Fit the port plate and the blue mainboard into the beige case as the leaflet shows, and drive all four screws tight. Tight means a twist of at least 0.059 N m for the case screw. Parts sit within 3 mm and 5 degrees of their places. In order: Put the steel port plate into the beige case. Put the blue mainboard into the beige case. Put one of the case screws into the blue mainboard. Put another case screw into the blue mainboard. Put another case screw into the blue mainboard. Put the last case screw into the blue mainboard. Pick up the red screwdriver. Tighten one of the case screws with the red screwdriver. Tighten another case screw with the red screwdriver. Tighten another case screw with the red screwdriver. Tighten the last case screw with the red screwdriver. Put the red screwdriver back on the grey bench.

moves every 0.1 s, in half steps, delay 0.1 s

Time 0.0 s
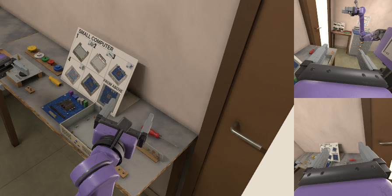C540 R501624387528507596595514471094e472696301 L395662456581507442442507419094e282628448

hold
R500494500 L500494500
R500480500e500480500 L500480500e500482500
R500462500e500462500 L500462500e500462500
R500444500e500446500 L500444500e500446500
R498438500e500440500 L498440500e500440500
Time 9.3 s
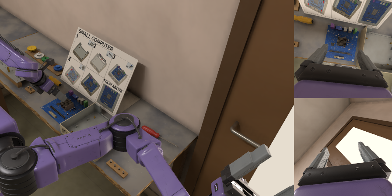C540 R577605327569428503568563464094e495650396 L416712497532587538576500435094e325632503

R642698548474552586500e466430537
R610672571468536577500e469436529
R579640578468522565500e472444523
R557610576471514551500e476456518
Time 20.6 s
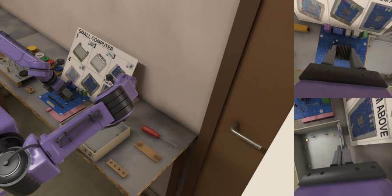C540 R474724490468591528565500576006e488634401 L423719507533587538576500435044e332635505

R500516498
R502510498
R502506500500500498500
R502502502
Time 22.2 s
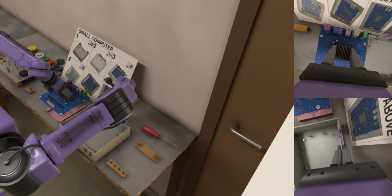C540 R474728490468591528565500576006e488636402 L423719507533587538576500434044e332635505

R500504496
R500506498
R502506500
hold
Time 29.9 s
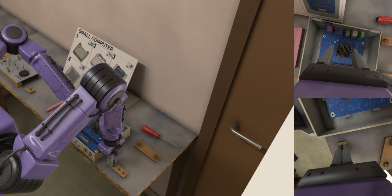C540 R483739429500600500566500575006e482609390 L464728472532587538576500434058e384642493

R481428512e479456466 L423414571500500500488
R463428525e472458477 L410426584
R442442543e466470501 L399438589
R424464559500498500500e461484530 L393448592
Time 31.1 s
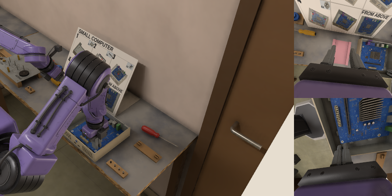C540 R466732441500600500566500575006e472606397 L421701508533586538575500434046e324631502

R500502498 L483496512500498500500
hold
L500500502
hold
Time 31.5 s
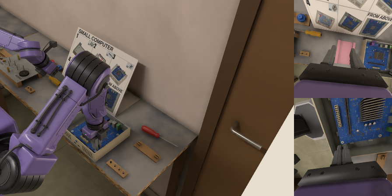C540 R466733441500600500565500576006e472606398 L416700512533587538576500435046e318632501

hold
hold
R498516502
R496532504
R496538504
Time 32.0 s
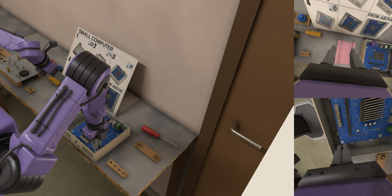C540 R466733441500600500565500576006e472606398 L416700512533587538576500435046e318632501

R496534504 L500500500
R498524502
R498518500
R500512498
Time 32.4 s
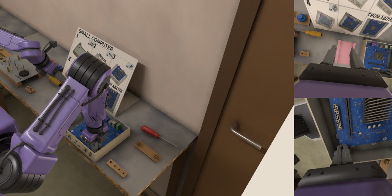C540 R466738442500600500565500576006e472610402 L416700512533587538576500435046e318632501

hold
hold
R500500500
hold
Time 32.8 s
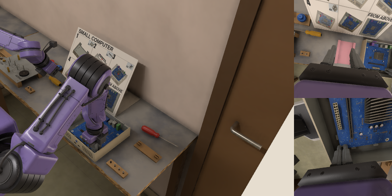C540 R466740442500600500565500576006e472611402 L416700512533587538576500435046e318632501

hold
R500500500500500500514
R500500500500500500508
hold
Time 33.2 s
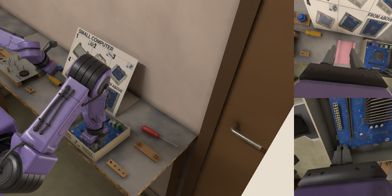C540 R466740442500600500565500576012e472611402 L416700512533587538576500435046e318632501

hold
R500490500500500500503
R500474500
R500450500e499466472
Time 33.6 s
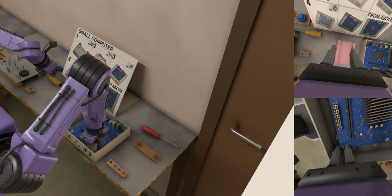C540 R466739442500600500565500576018e472610402 L416700512533587538576500435046e318632501

R500428500e498454456
R511418491e504448442
R531424475500502500500e515454431
R557444455e527464424
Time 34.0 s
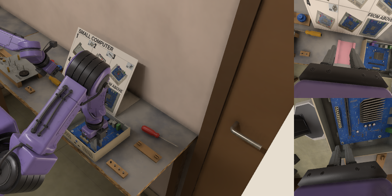C540 R466729441500600500565500576018e473603394 L416700512533587538576500435046e318632501

R581470435e538478421
R594490425500502502500e543490424
R598500421
R585514430
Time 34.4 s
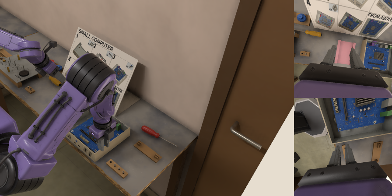C540 R476724434500600500566500575018e477600385 L416700512533587538576500435046e318632501

R563530446
R539546466
R520556484
R509552495
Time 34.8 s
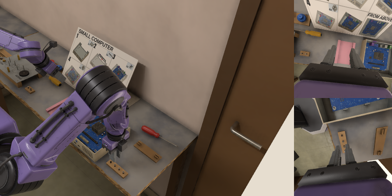C540 R488727424499600501566500575018e483602378 L416700512533586538576500435046e318632501

hold
hold
hold
hold
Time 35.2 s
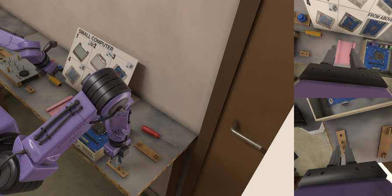C540 R489734424499600500566500575018e485606381 L416700512533587538576500435046e318632501

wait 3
R500500500
hold
hold
R496514504
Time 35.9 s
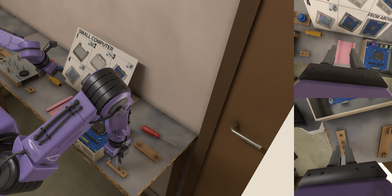C540 R489734424500600500566500575018e485606382 L416700512533587538576500435046e318632501

R493526507
R491534507
R493532505e493516535
R496522504500500498500e494510525
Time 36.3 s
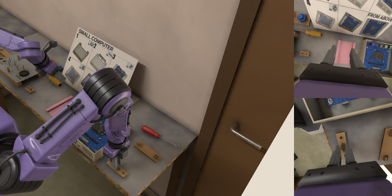C540 R488738425500600500566500575018e485609385 L416700512533587538576500435046e318632501

Re494504516
R500504500
R500500500500502500482
hold
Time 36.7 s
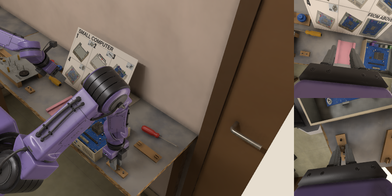C540 R488740425500600500566500575017e485609387 L416700512533587538576500435046e318632501

hold
hold
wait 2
R500482500
R498464502
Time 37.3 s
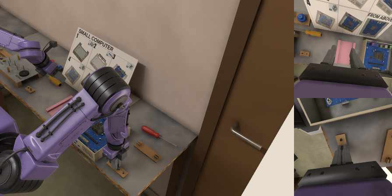C540 R488739425500600500567500574007e485609387 L416700512533587538576500435046e318632501

R493436507e483460464
R483420514e476452461
R459424534e467458483
R432442556e460470514
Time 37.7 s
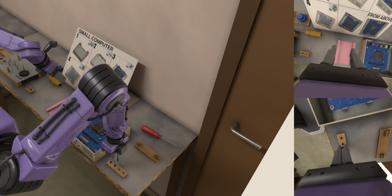C540 R486729427500600501567499574006e482603382 L416700512533587538576500435046e318632501

R408468576498498500500e453486548
R393486590e449500569
R384496595e446510577
R382498599e442514579
